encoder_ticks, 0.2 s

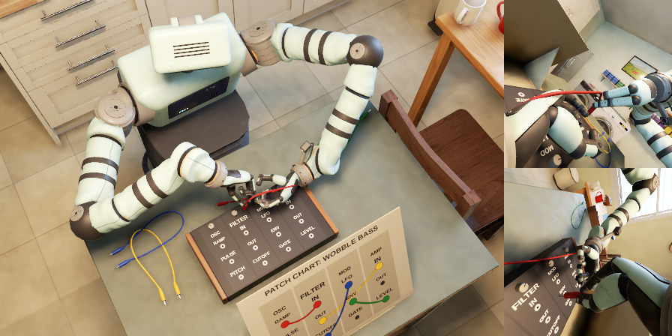R joints 96 59 -41 120 109 -88 13, 504 -48 161, 50 -3 -86, 4 100 -1, 0, tips 12 30 104, 14 45 105, 5 37 54. L joints 129 61 -127 113 -93 -52 -50, 482 -10 138, -53 -85 2, -85 53 3, 14, tips 14 -21 91, 14 -59 92, 5 -37 63. Torso joints 123. Base. Camera 988 -278 1414, -40 21 -89, 49 87 -2
3145,2715,1577,3413,3290,1046,2194,0,12,30,104,14,45,105,5,37,54,3519,2745,599,3331,989,1451,1482,14,14,-21,91,14,-59,92,5,-37,63,123,0,0,2048

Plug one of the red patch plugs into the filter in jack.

3144,2715,1577,3413,3289,1046,2193,0,13,36,103,14,39,103,5,37,54,3510,2795,607,3381,957,1473,1467,14,14,-21,91,14,-58,92,5,-37,63,123,0,0,2048
